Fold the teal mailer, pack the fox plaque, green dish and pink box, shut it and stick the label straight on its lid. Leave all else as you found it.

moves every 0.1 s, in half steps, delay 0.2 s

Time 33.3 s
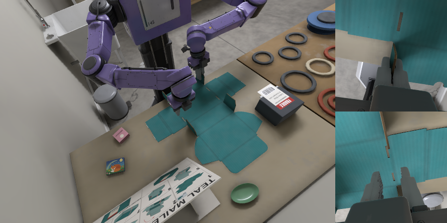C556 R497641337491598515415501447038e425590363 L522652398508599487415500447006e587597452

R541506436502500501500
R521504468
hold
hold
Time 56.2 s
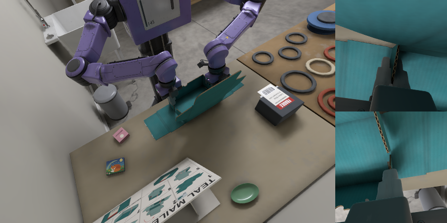C556 R485642354500600500415500448000e402592366 L539653368515596475415500448007e585592446

L498512504483500489500
hold
hold
hold
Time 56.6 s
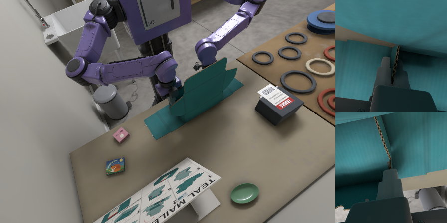C556 R485642354500600500415500448000e402593366 L538654369525588459415500448006e586593448

R498502499
R499500497
R503502490
R508508481
R512512477
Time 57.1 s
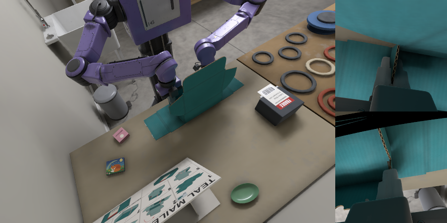C556 R485642354500600500415500448000e402592365 L538654369525588459415500448006e586593448

R512514477 L500506500504500502500
L500504500505500503500
R504506493 L500500500509500505531
L498500499509500505500
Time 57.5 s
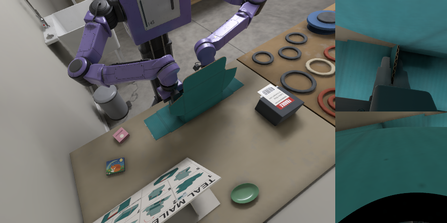C556 R487643350500600500415500448000e405593365 L538654369525588460415500448006e586593448

L500498500509500505500
L493502512518500509500
L487508525525500516500
L480510533522500514500e498502499
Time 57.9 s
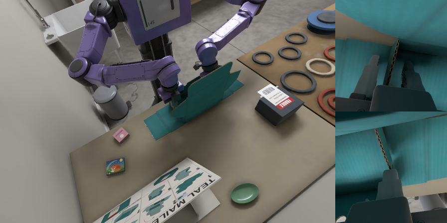C556 R487643350500600500415500448000e405593365 L538654370521591466414500448037e585592447

L479510532e502506505
L484508525e502506505
L491506518502500501500e501504503
L495502509
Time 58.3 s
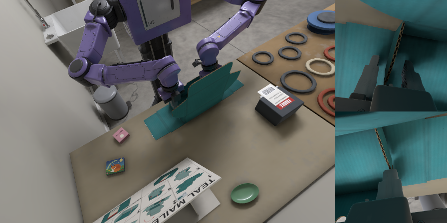C556 R487643350500600500415500448000e405593365 L534656375515595474414500448037e585592447

hold
hold
hold
R500504500 L500502500500500500496
L500502500500500500488
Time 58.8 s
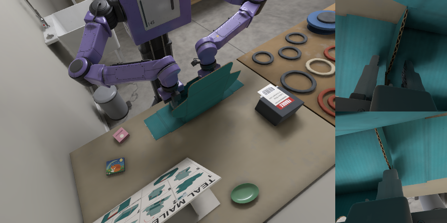C556 R487643350500600500415500448000e405593365 L534656376515596475414500448037e586593448

hold
hold
L500502500500500500474
hold
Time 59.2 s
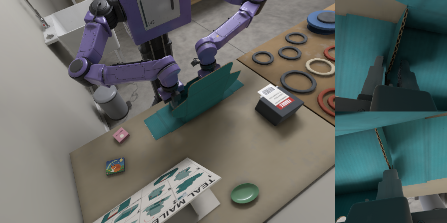C556 R487643350500600500415500448000e405593365 L534656376515596475414500448025e586593448

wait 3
L500504500
R493488496
R479462489e481486501 L500506500
R452452474496500498500e456478506 L500508500
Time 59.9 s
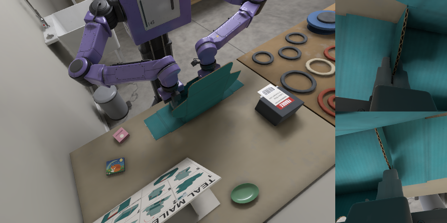C556 R487643350500600500415500448000e404593365 L534656376515596475414500448006e586593448

R423468457491500495500e423488520
R400494442486500492500e402496534
R388510433485500490500e394498545
R388522433484500491500e398492550
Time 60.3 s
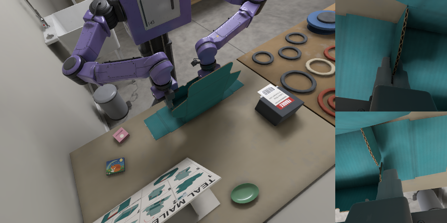C556 R478637345502600497415500448000e393590368 L534656376515596475414500448006e586593448

R394534436484500491500e411492552
R411558446488500493500e432498545
R432588457e460510533
R458588473e481514519
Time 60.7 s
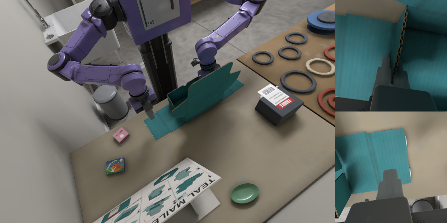C556 R458642333508599487415500448000e377589377 L534656376515596475414500448006e586593448

R480558487e493512510
hold
hold
hold
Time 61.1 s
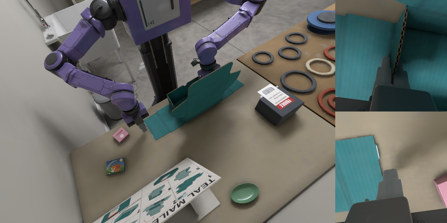C556 R451655328509598485415500448000e374591379 L534656376515596475414500448006e586593448

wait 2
R504516500
R506530501
R512530507
R518516509
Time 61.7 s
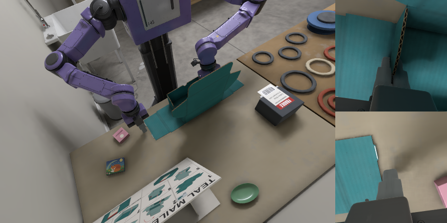C556 R451656329509598485415500448000e375592379 L534656376515596475414500448006e586593448

R516504509
R509498505
R504492502
R504486502501500498500
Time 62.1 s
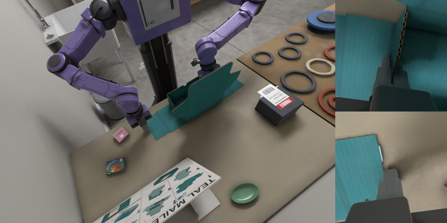C556 R453659330509598485414500448000e376593379 L534656376515596475414500448006e586593448

R505482503509500487500
R507480504516500475500
R507478504522500464500
R510478503523500462500
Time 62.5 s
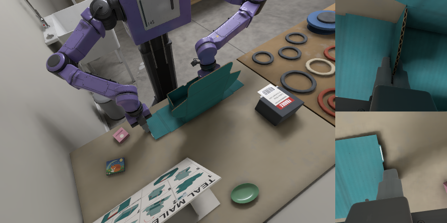C556 R453657330513598488415505448000e374592379 L534656376515596475414500448007e586593448

R512478504524500460500e479496518
R515478506524500459500
R519480510524500459500
R525482513524500459500
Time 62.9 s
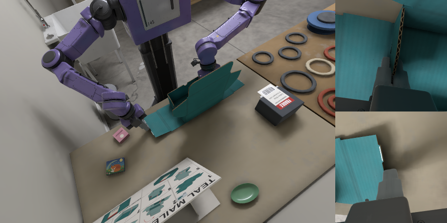C556 R455653331536593502419532451000e370590382 L534656376514596475414499448007e586593448

R534484521524500460500
R541490524524500460500
R547504527520500467500
R543520525515500476500
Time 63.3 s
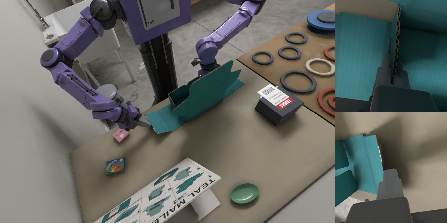C556 R459649333558580515430558457000e369591384 L534656376514596475414499449007e586593448

R543534525509500487500
R541540524506500494500
R541522524
R535502523 L502504496
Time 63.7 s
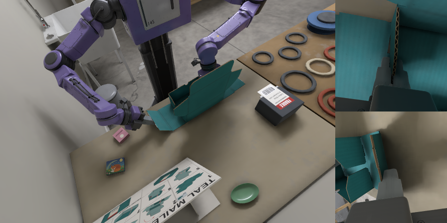C556 R466652337568570520439570463000e371594383 L534657377514596475414499449009e586593448

R533482522
R533468522
R539456525
R540452524
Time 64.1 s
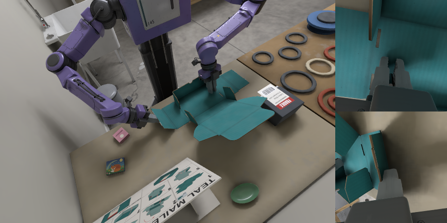C556 R470651340568570521439570464000e372594382 L534657377513596475414499450011e586593449

R541456524
R543464525500500500516
R543480525
R545494526500500500540
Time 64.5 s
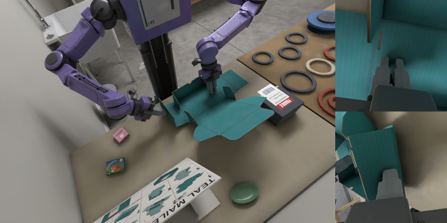C556 R478642345568570521439570463000e373592381 L534656377513596474414498449010e586593449

R550500529500500500528
R554500534499498502510e526518485
R544500528493498512500e530514482
R527502517484500525504
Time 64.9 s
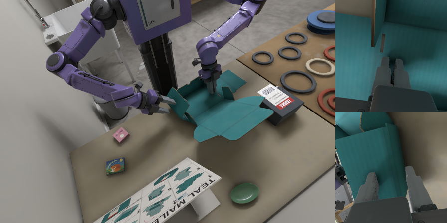C556 R486641350568570521439571464051e376594378 L534657376513596474414498449008e586593449

R514504508479500534500
R509506505477500538500 L501502498502498496500
R507508504477500538500
R508510502476500537500
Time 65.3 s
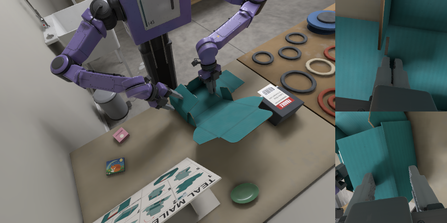C556 R491641353557581515430557458055e382593374 L534657376514596474414498449007e586593448

R506512501477500535500
R505516498475502534500e552498476
R505524496471502532500e547504480
R506530492467504528497
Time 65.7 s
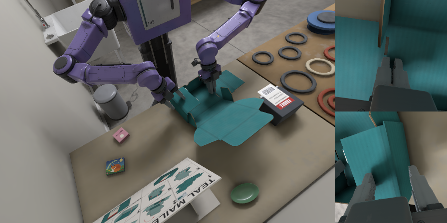C556 R492642353538592502420534451054e390591369 L534657376514596474414498449007e586593448

R504538488464504517500
R504542484461504509495 L501504498
R501540482463504501500
R501536482464502499494
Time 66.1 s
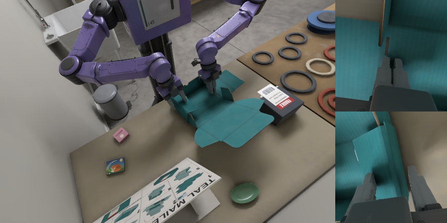C556 R493646352525595482415512448047e396593367 L534657376514596474414499448006e586593448

R500536484468502496500
R499534486472500497500e496528512
R490526485482500499500e493518510
R483516486489500503488e490506506
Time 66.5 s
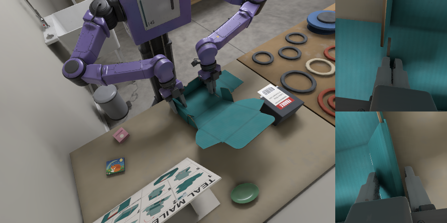C556 R493652350525589462415502448042e396596369 L534657376515596475414499448006e586593448

R480508487494500506500e492500502
R483506486496502507490
R488504489496502507490
R491502491496502507490
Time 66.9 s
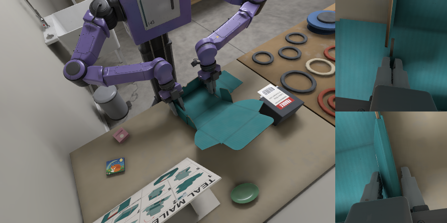C556 R491655348525587457415498447028e394597369 L534657376516596476415501448006e585593447

R493500492497502505490
R493500492497502505490
R495502493497502505490
R495502493497502505490
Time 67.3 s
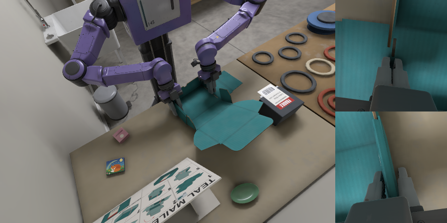C556 R491654348524587456415497447021e394597369 L534657376515596476415500448006e585593447

R497502494497502505490
R497502496498504504491
R497502496498504504492
R497504496498504504492
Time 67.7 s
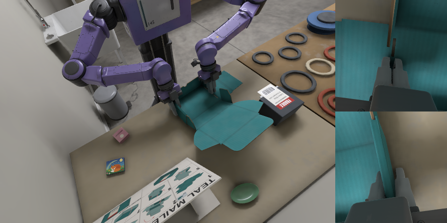C556 R490654347524587456416496447016e394596369 L534657376515596475415500448006e585593447

R498502495498504504507
R500500496
R500498496498504504507
hold
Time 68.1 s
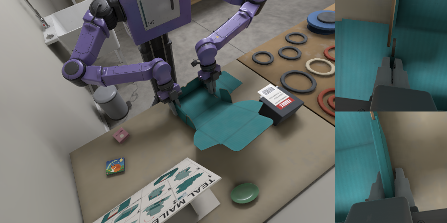C556 R490654347523587456415496447016e394596369 L534657376515596475415500448006e585593447

hold
R499500497499502502490
R499502497
R499504497
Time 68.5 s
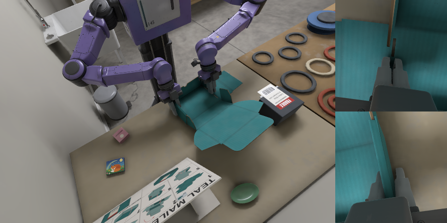C556 R490654347523587456415495447016e394596369 L534657376515596475415500448006e586593448

R497506496497506501493
R498504495497506501493
R500504496496506503493
R500502496
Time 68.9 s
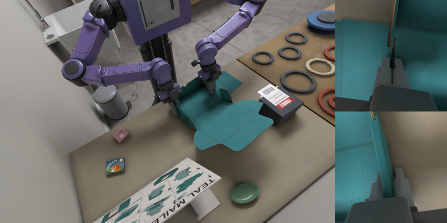C556 R490654347524587456416496446014e394596369 L534657376515596475415500448006e585593447

hold
hold
hold
R500500496496506503507
R500498496
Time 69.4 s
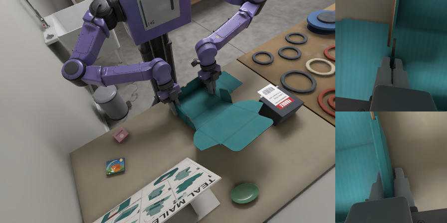C556 R490654347524587456416496446014e394596369 L534657376515596475415500448006e586593448

R500498496499504502507
hold
R499500497
hold
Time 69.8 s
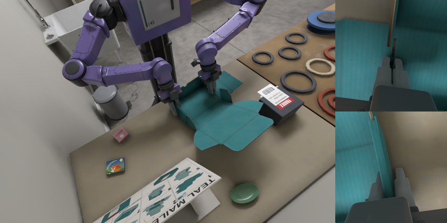C556 R490654347522587455415495447016e394596369 L534657376515596475415500448006e586593448

hold
R501502498500502500490
R501504498
hold
R499504497496504503500
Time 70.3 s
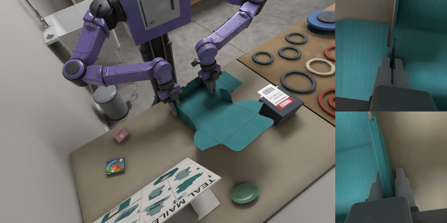C556 R490654347523587456415496447015e394596369 L534657376515596475415500448006e586593448

hold
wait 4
R499498497498506504515
R499490497498506504525
R499466497
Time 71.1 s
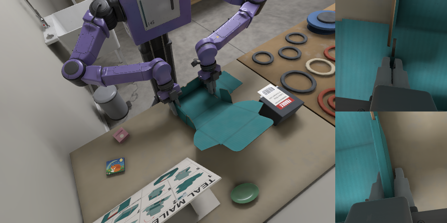C556 R490654347524587456416496446014e394596369 L534657376515596475415500448006e586593448

R498438499e498480495
R498416499e497474494
R500406500
R501404498
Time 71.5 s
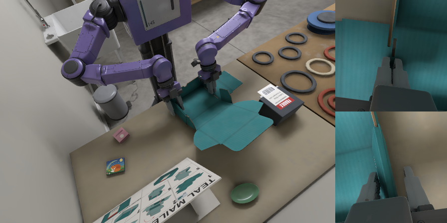C556 R490647347522587455415495448040e394593368 L534657376515596475415500448006e585593448

R501408498
R500436500500500500500
hold
R500494500
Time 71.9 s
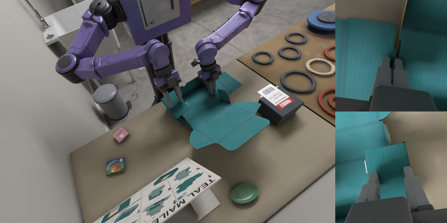C556 R490630347522587455415494448039e394586366 L534657376515596475415500448006e585593447

hold
hold
hold
hold
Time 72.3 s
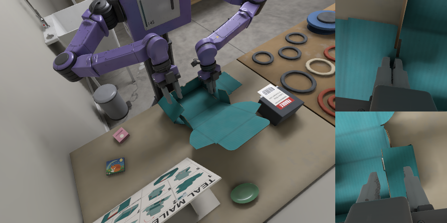C556 R490628347522587455415494448039e394586366 L534657376515596475415500448006e585593447

hold
R499500502
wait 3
R511504517517498507479e522504493 L500506500
R520510535535496514461 L500510500
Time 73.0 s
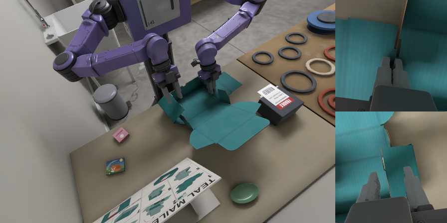C556 R490628347522587455415494448039e394585366 L534657376515596475415500448006e585593447

R524516545549496519500
R519522544551496523500 L502510501
R509540539550498525500e554502488
R496556529547498527500e547516493
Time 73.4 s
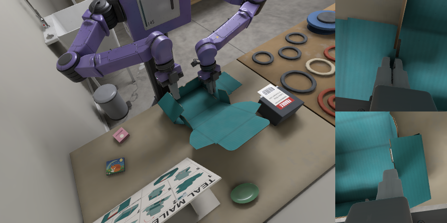C556 R493630353515596474416498446000e402584364 L534657376515596476415500448006e585593447

R480550507533500520500
R465530488
R455510474
R454506471
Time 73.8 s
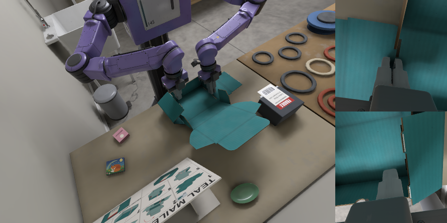C556 R491638357501600499417500445000e407587363 L534657376514596476415500448006e585593447

R467508478
R484514487
R496518495
R499518497
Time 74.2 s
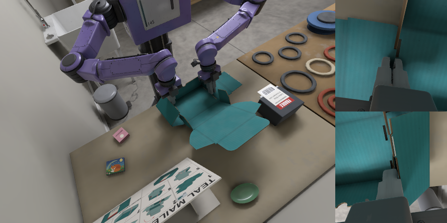C556 R484640352501600500416500445000e401586364 L534657376515596476415500448006e585593447

R500514500
L502508501497502501531
L502504501
L503494495498500504500
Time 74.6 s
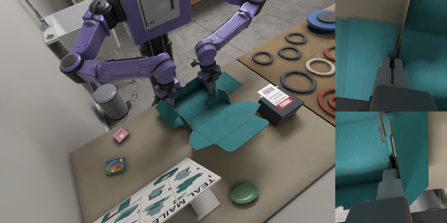C556 R484642352501600500416500445000e401587365 L534657376516596477415502448007e585593447

L511482474516498513500
L523470453533496522500e480484469
L527466442547494530500e463484451
L525472445552494535500e450486441
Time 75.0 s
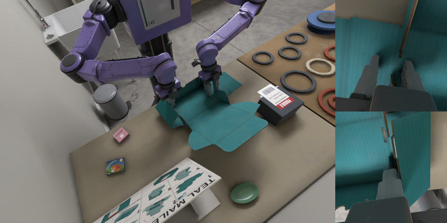C556 R484642352500600500416500445000e401587365 L535656374512598482415500447037e584591445

L518480458554496536500e438488437
L512488473552498535500e429494437
L509494482548500533500e419500439
L509496484544500528500e403500439
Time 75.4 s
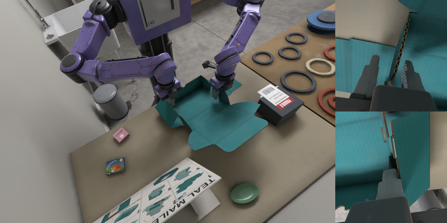C556 R484642352500600500416500445000e401587365 L540651365491599514417501445037e574589434

L507498488535500523493
L504498493
L503500499508498506500
hold
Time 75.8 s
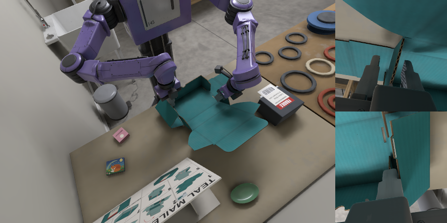C556 R484642352500600500416500445000e401587365 L541651363475589539416500445030e558589424

L504502502500500500470
hold
L501500498501500498500
L501500498
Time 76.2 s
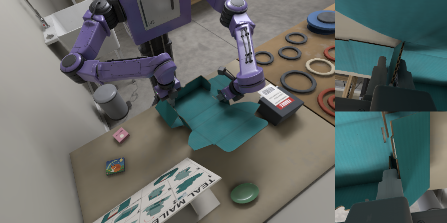C556 R484642352500600500416500445000e401587365 L541651363473588540416499445007e557589424

hold
L501502498
L501502498495498497500
L499504502485498490500
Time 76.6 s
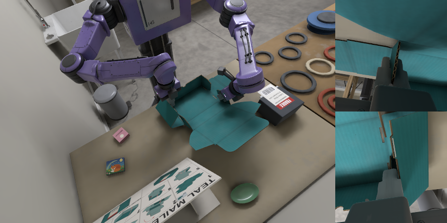C556 R484642352500600500416500445000e401587365 L541651363474588540416500445006e557589424

L497506505473500483500
L496508512467500478500
L495508513464500478500e578502553
L493508512463500476500e564504550
